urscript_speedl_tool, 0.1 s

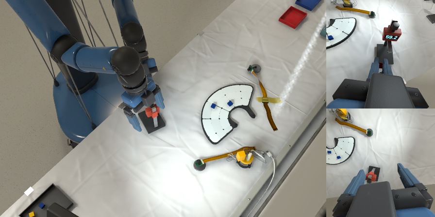R -82 904 539, 20 97 -17, -66 0 -75, 94. L -90 1019 696, 23 70 -67, -94 0 -33, 14. Camera 1099, -4 85 53, 100 4 0

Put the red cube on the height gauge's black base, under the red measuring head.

speedl(in_tool([0.000, 0.000, 0.000, 0.00, 0.00, 0.00]), a=5) # right
rq_move(0) # right
speedl(in_tool([-0.010, 0.060, 0.067, 0.00, 0.00, 0.00]), a=5) # left
rq_move(254) # left
